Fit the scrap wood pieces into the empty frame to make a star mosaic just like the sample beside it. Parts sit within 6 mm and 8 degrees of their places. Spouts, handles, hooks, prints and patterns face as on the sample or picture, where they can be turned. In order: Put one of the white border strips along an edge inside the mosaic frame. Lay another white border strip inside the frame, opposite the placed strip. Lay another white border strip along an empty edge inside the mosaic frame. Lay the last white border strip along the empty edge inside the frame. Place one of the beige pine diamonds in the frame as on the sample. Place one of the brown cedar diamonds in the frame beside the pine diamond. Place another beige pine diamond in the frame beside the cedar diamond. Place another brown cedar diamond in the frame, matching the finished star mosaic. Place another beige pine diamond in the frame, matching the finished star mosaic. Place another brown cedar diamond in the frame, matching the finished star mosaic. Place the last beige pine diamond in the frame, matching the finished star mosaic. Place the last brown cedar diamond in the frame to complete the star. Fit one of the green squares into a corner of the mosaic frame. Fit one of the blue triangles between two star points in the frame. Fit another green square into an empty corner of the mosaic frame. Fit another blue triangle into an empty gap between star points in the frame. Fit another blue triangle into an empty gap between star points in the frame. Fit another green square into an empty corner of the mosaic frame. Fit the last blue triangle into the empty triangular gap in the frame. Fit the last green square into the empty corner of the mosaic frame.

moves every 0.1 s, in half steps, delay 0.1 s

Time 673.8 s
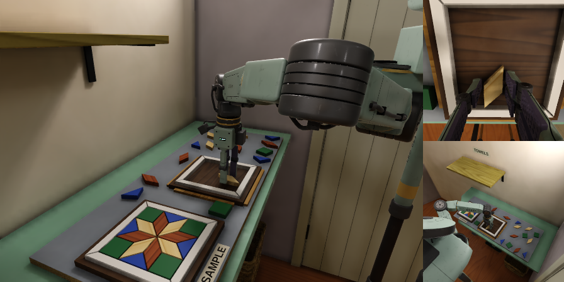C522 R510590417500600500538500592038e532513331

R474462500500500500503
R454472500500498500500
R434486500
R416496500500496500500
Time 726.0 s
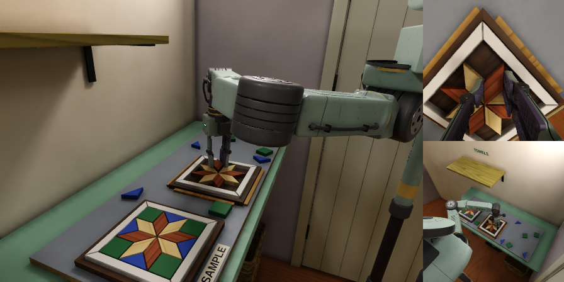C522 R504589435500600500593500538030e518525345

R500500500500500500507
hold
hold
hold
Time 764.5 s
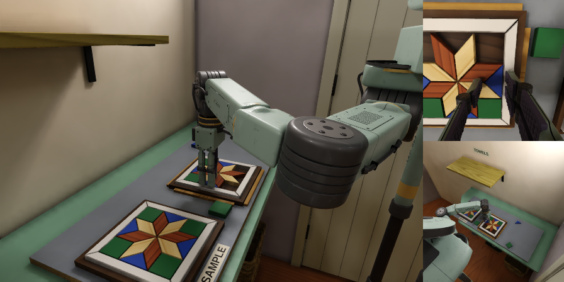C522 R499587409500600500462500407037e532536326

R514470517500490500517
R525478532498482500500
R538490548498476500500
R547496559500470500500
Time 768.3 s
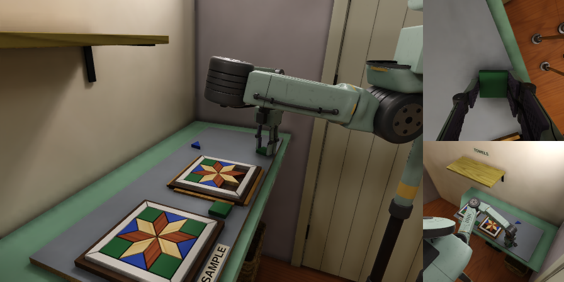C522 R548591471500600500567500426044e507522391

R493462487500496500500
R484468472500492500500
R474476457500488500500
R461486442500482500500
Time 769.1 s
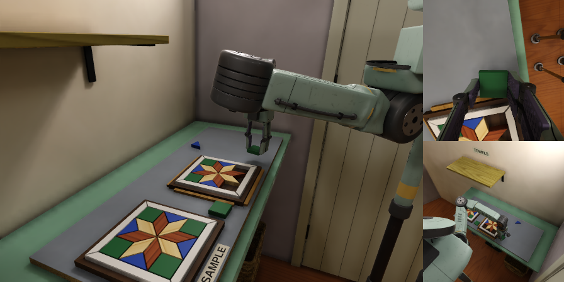C522 R534584449500600501583500444044e513518361

R449506421498476500500
R456508432498478500500
R465508445498482500500
R475506462498488502500
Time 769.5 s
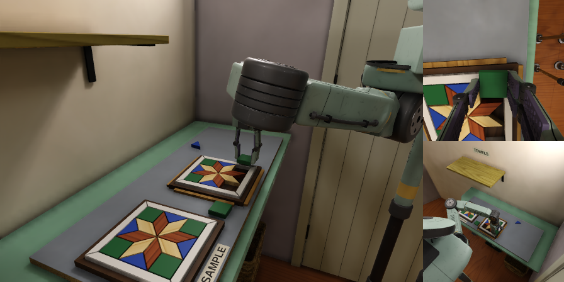C522 R524585434501600500591500458044e521520343

R486504479500494502500
R493502489500496500500
hold
hold
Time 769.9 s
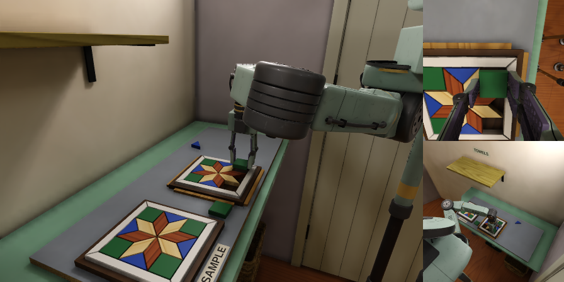C522 R522586431500600500592500461044e523520340

hold
R500504502
R500508502
R500512502
R500514502
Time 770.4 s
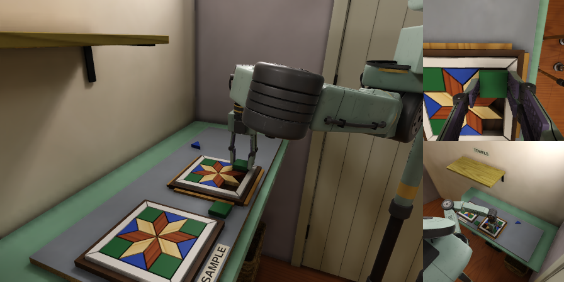C522 R522587431500600500592500461044e522521341

R500510500
R500508500
hold
hold
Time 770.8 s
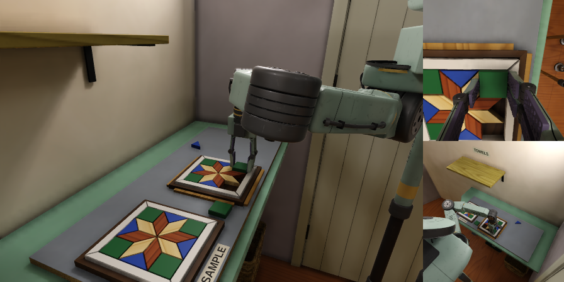C522 R522590431500600500592500461044e522522341

hold
hold
R500498500500500500510
R500498500500500500507
hold
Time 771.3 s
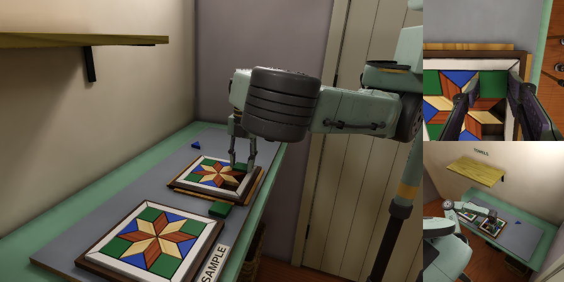C522 R522589431500600500592500461048e522522341

hold
hold
hold
R500492500
R500482502
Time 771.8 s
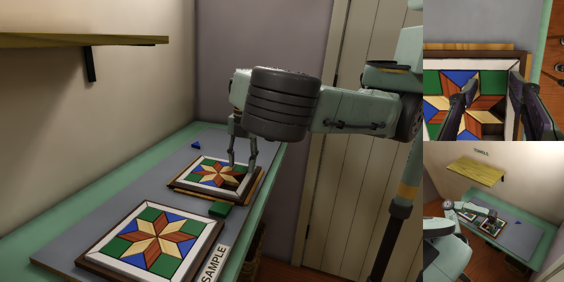C522 R522589431500600500592500461051e522521341

R493474509500498500500
R486472521500494500490
R472480538500488500500
R461490555500484500500
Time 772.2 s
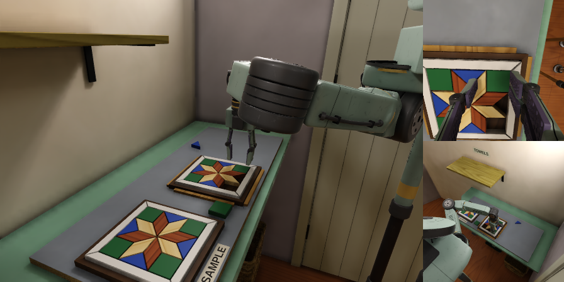C522 R519583436500600500594500466048e520519345

R449496570500480500500
R442500579500476500500
R442500583500474502500e466506583
R440500585500474502500
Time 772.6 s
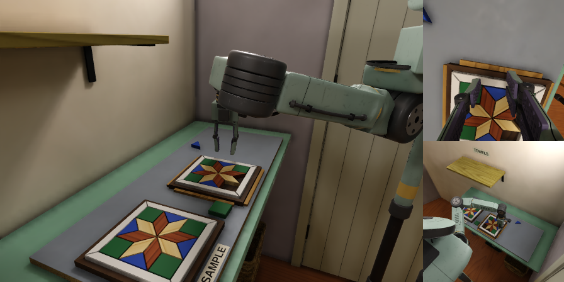C522 R507583452501600499599499483041e512518363

R440502583502476502500
R440504583502474502500
R442506581500474502500
R442508581500476502500
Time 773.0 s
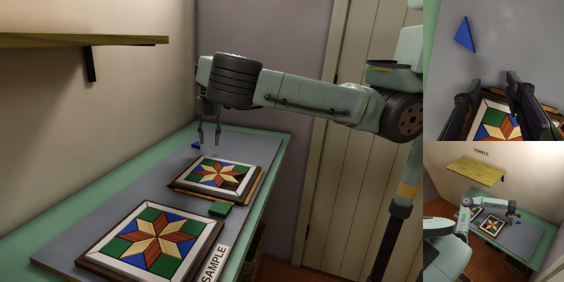C522 R494583471501600499600499502041e508520382

R449512570502480502500
R456512558502482502500
R470510539502488502500
R482508524502492502500
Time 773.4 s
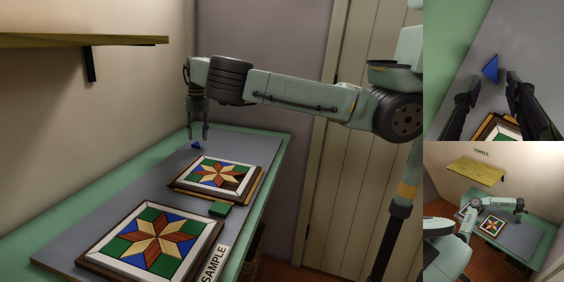C522 R485586483501600499599500515041e507522396

hold
R498502502
hold
hold
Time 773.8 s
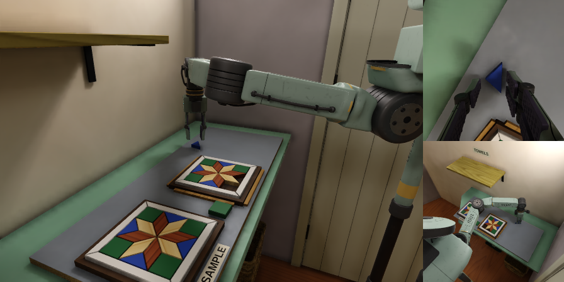C522 R484586485500600500599500517041e507523398

R500516498
R500532498
R500534500
R500526500500500500482
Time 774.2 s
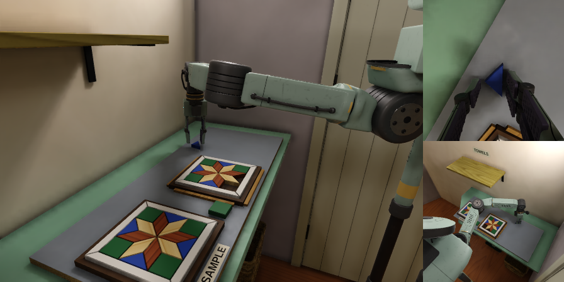C522 R484591484500600500599500517041e507524397

R500514500
R500506500
R500502500
hold
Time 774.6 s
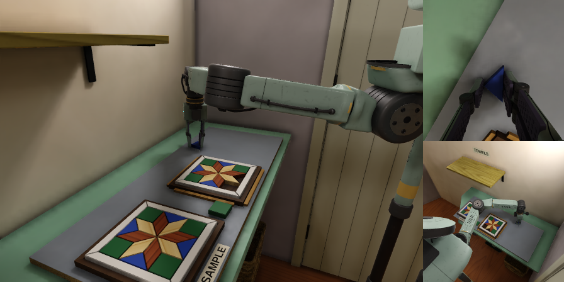C522 R484593484500600500599500517030e507526397

hold
hold
hold
R500492500
R500480498
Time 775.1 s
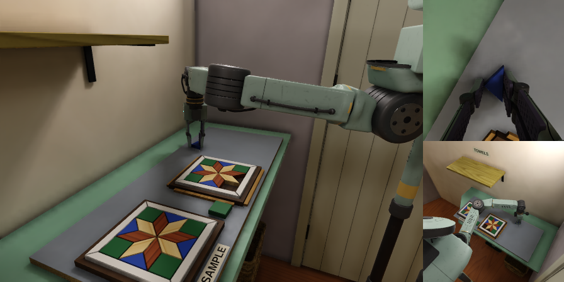C522 R484593484500600500599500517030e507526397

R503466494
R507460487500502500500
R517464471500508498500
R525474452500512498500
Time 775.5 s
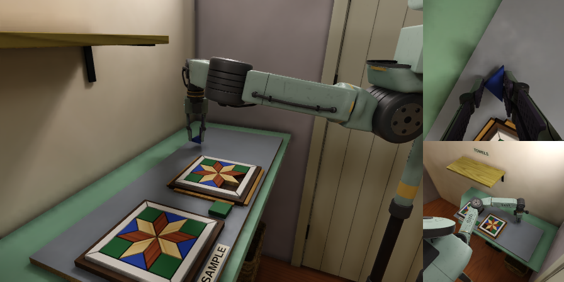C522 R486585481500600500599500514030e507521393

R534486433500516500500
R542496418500520500500
R547500410498522498500
R547500408498522498500
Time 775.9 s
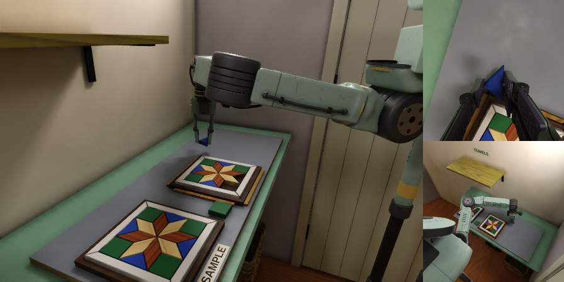C522 R493583466499600501600501502030e508519379

R549502406498522498500
R549500408498522498500
R547500408498522498500
R547502408498522498500
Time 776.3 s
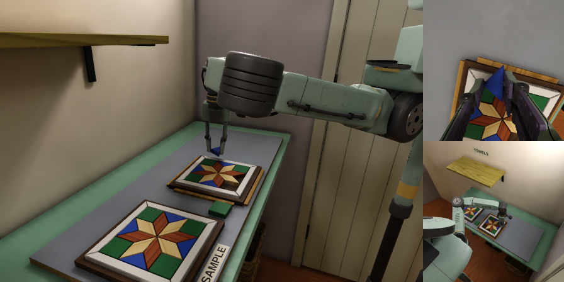C522 R505583444499600500599501483030e516518354

R549506406500524498500
R547508408500522498500
R542510419498520498500
R534510437498516498500e541518444
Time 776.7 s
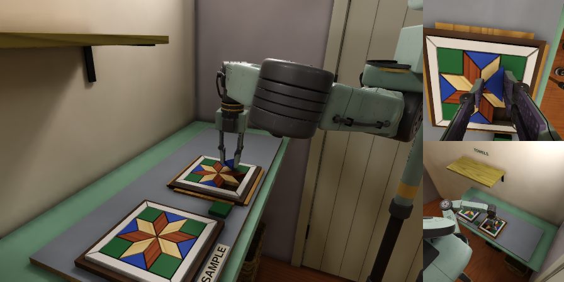C522 R514585426499600501595501469030e524519338

R524508454498510500500
R513506473498506500500
R505504488
hold
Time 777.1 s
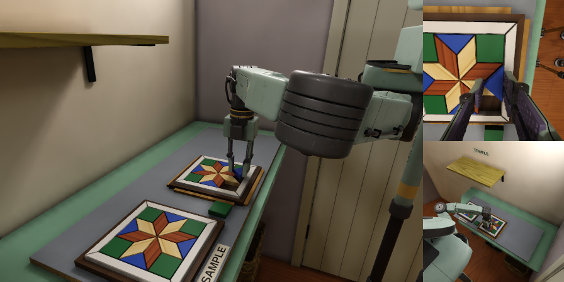C522 R519586418500600500592500462030e532522329

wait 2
R500502500
R500506502
R500510502
R500512500
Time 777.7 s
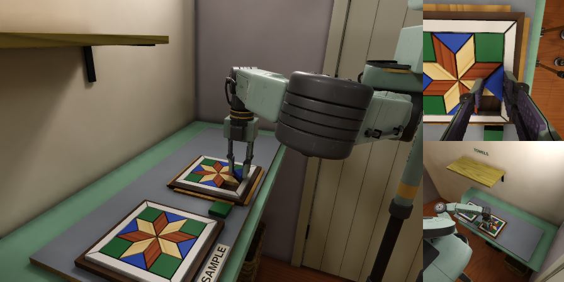C522 R519587418500600500592500462030e531522329

R500510500
R500506500502500500500
R500504500
hold
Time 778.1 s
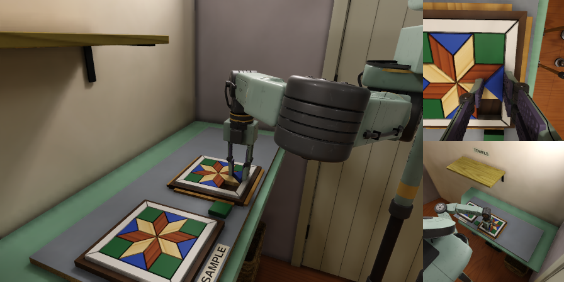C522 R519589418500600500592500462030e531523328

hold
hold
R500500500500500500510
R500500500500500500506
hold
